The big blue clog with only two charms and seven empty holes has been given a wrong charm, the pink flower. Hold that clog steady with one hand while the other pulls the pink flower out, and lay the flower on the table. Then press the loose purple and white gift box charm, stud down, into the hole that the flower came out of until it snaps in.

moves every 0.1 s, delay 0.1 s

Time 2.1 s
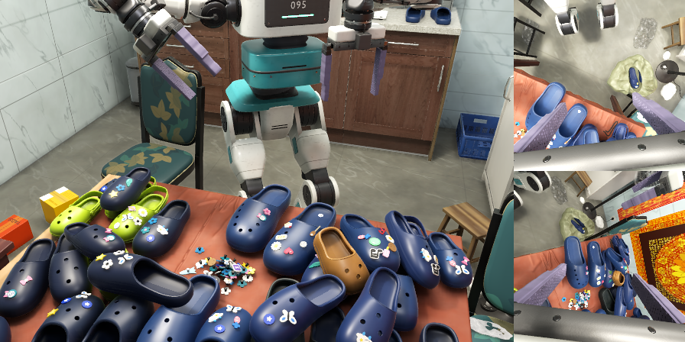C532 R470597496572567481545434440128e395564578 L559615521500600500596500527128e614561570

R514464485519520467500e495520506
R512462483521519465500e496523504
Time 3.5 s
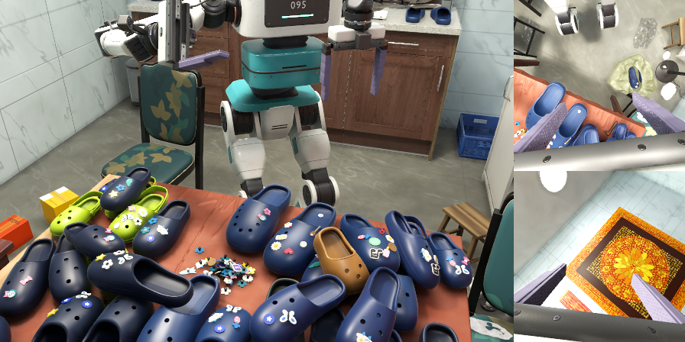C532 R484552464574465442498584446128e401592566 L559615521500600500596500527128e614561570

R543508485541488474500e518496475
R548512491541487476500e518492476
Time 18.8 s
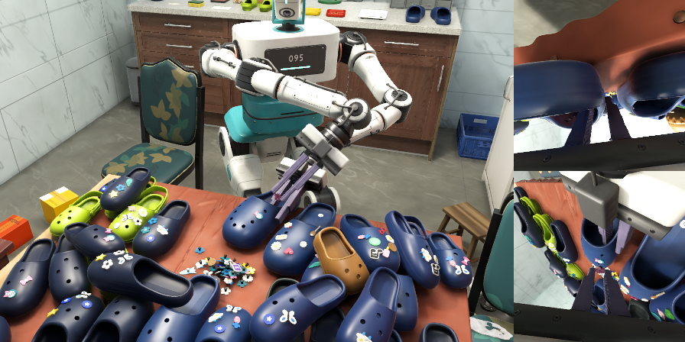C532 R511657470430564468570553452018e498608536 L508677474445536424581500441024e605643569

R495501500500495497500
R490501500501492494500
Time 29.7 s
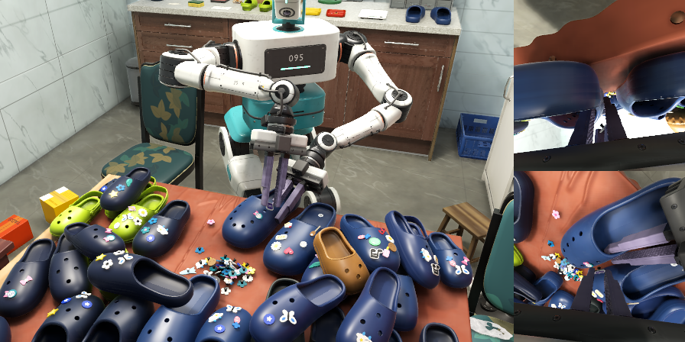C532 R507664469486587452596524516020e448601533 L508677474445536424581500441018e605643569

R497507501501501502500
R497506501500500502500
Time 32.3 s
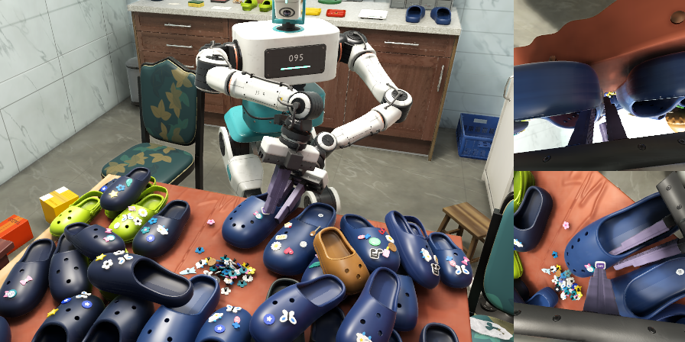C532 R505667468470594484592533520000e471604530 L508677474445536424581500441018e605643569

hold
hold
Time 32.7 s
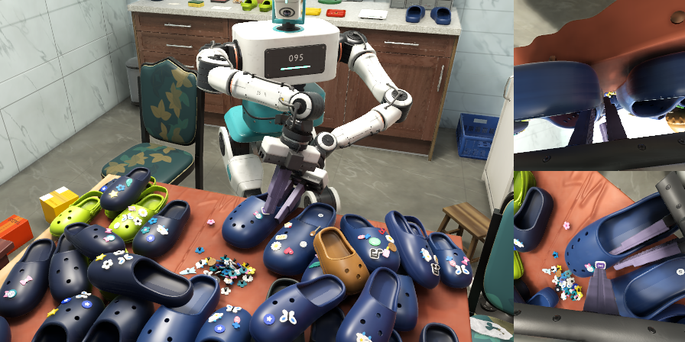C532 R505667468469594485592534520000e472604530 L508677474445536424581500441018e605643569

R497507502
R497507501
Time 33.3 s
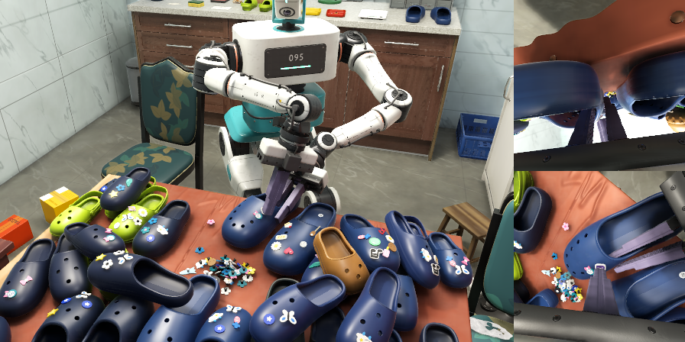C532 R504668468469594483592534520000e470604530 L508677474445536424581500441018e605643569

R495516502
hold
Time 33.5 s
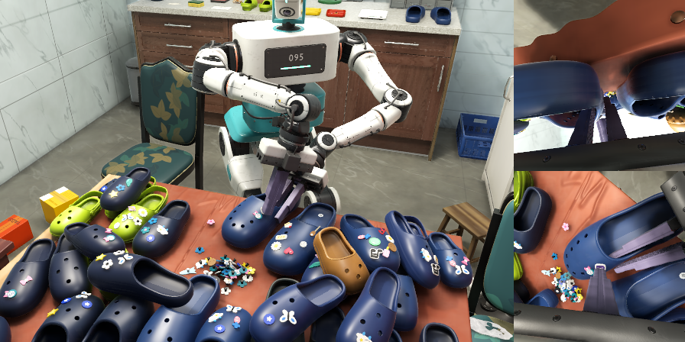C532 R504668468470594483592534520000e469604530 L508677474445536424581500441018e605643569

hold
R497510500
R500504498
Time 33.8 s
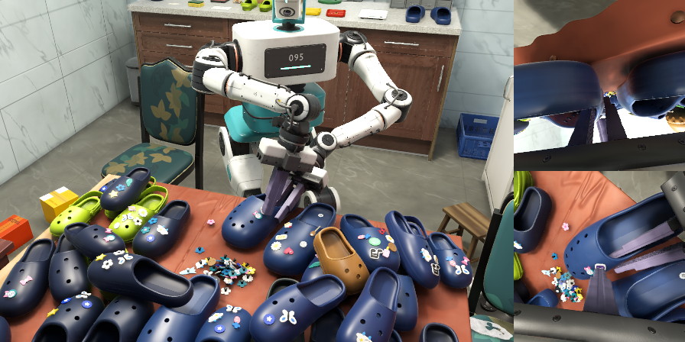C532 R504668468470594482592534520000e469604530 L508677474445536424581500441018e605643569

R503495496
R505484495500500500540 L500501500500500500516
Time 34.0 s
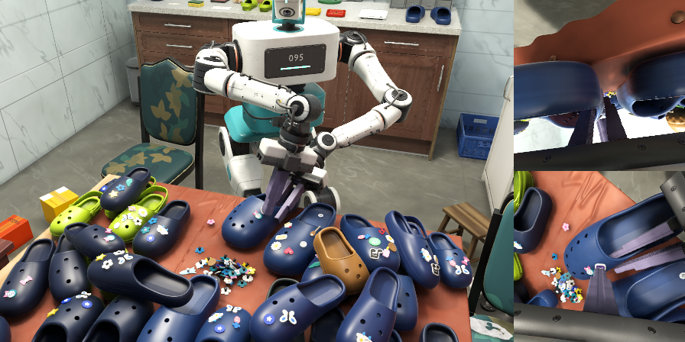C532 R504668468469594484592534520000e470605530 L508677474445536424581500441018e605643569

R501469499499500500540e504483504
R495462504500500500540e495477506 L500500500
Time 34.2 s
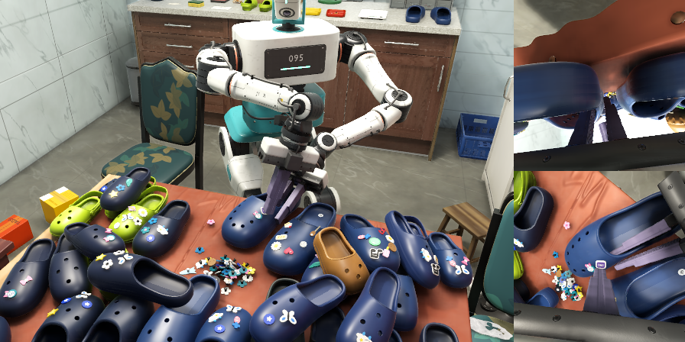C532 R505667467469594485592534520000e473604530 L508677474445536424581500441018e605643569

R491462507500500500540
R491466507500500500540
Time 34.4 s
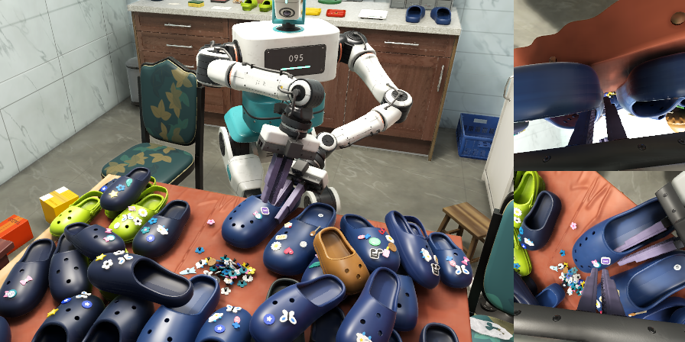C532 R504657468469594484592534520019e472599531 L508677474445536424581500441019e605643569

R492475505500500500520
R495484503
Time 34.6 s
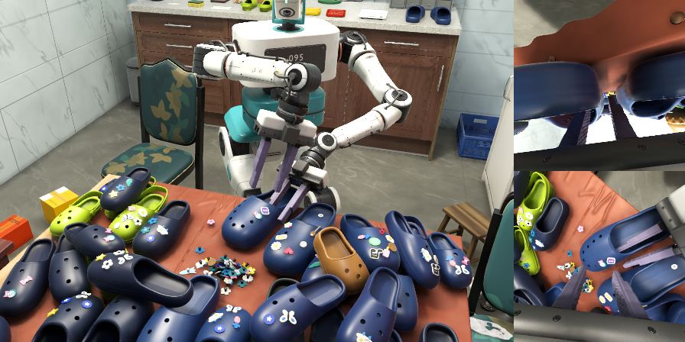C532 R502649469469594484592534520059e469595532 L508677474445536424581500441034e605643569

R498492501
hold
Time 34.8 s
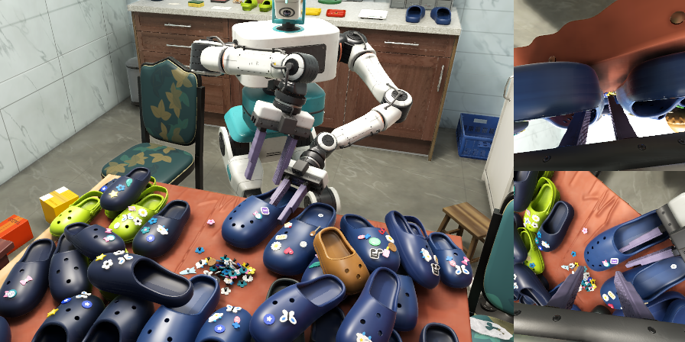C532 R501646470469594484592533520060e468593533 L508677474445536424581500441034e605643569

hold
R500501500
L500499501
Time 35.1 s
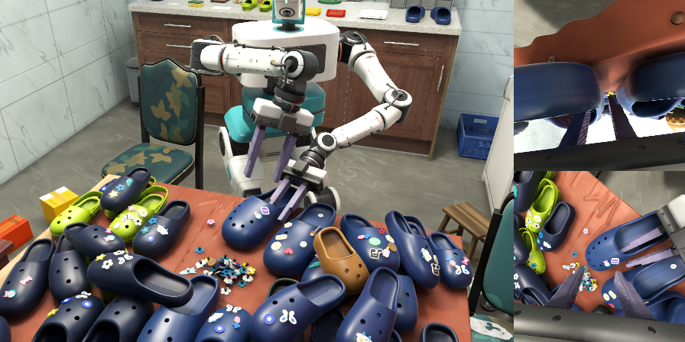C532 R501645470469594484592534520060e468593533 L508677474445536424581500441034e605643569

L503497505
L508494510
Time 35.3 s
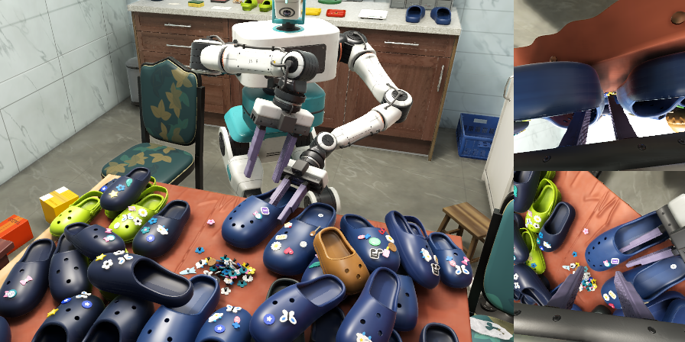C532 R501645470469594484592534520060e468593533 L508677474445536425581500441034e605643569

L513491516
L515488521
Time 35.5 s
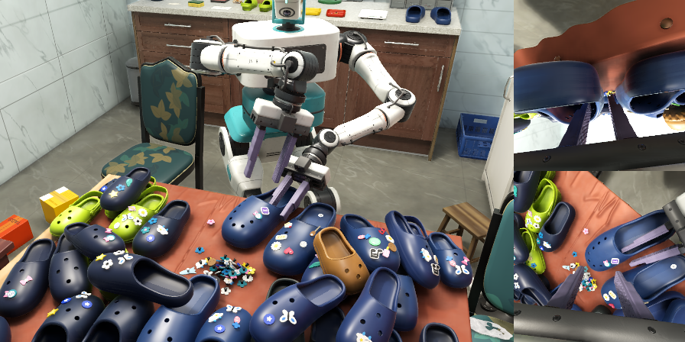C532 R501645470469594484592534520060e468593533 L511675477445536424581500441034e608642570

L517483524
L517478525
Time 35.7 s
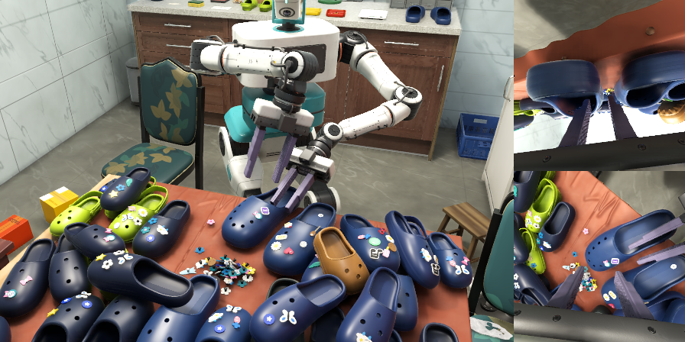C532 R501645470469594484592534520060e468593533 L514672482445536424581500441034e613642572

L516473524
L515471521
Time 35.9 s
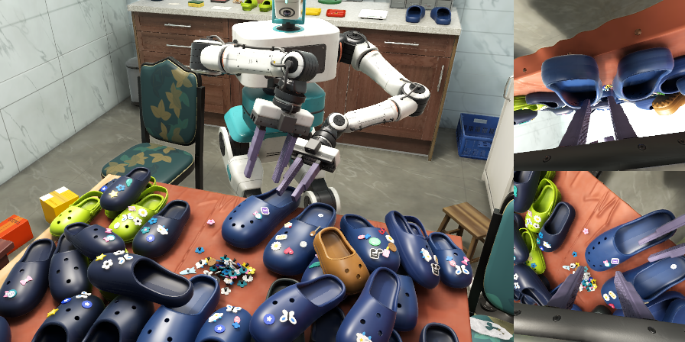C532 R501645470469594484592534520060e468593533 L518667487445536424581500441034e620640574

L511476515
L507485510
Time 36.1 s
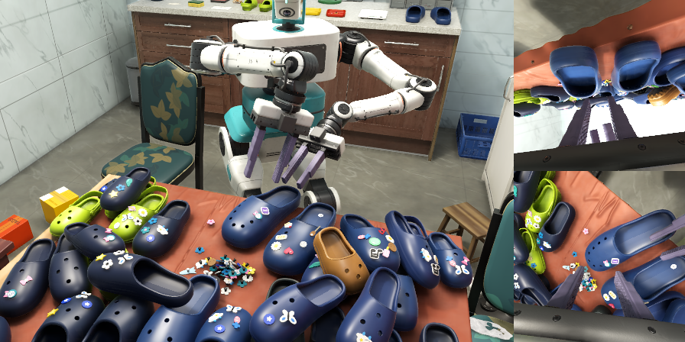C532 R501645470469594484592534520060e468593533 L521662491445536424581500442034e625636576

L503493505
L501498501
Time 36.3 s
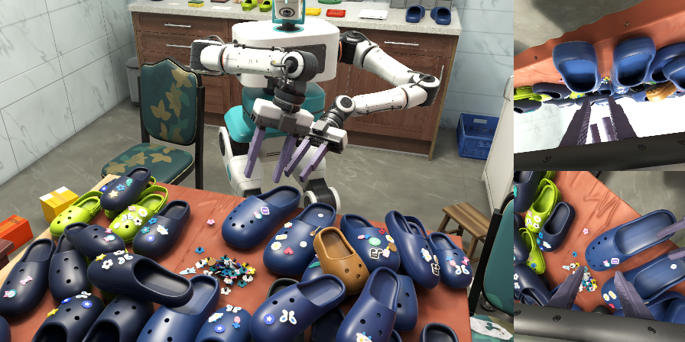C532 R501645470469594484592534520060e468593533 L523658494445536424581500441034e627633577

hold
hold
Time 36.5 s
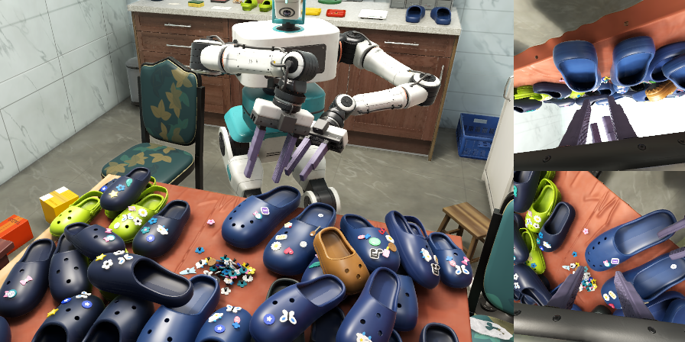C532 R501645470469594484592534520060e468593533 L523658494445536424581500441034e627633577

hold
hold
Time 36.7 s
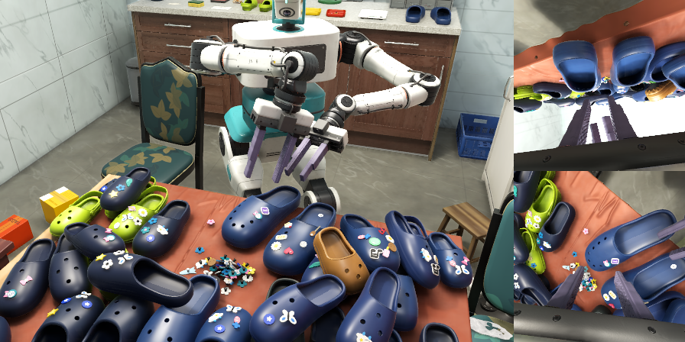C532 R501645470469594484592534520060e468593533 L523658493445536424581500441034e627633577

hold
hold
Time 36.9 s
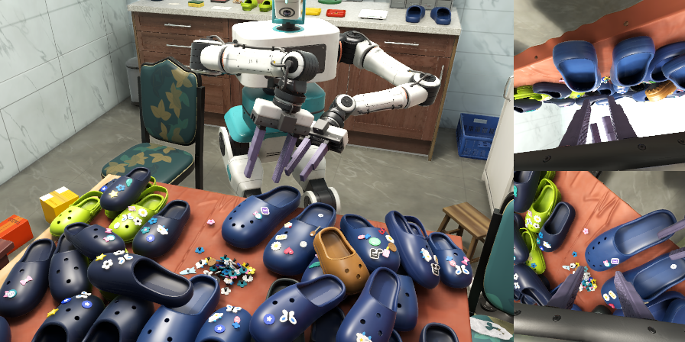C532 R501645470469594484592534520060e468593533 L523658493445536424581500441034e627633577

hold
hold
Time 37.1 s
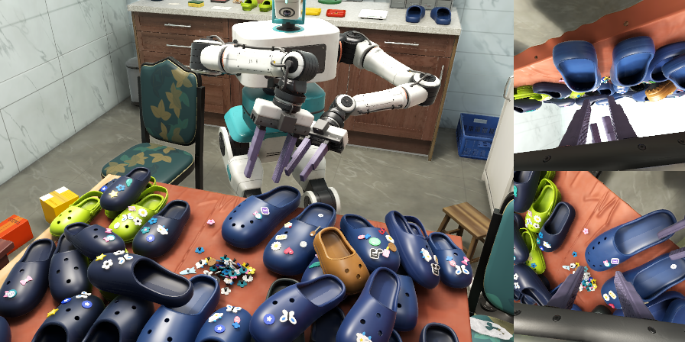C532 R501645470469594484592534520060e468593533 L523658493445536424581500441034e627633577

done
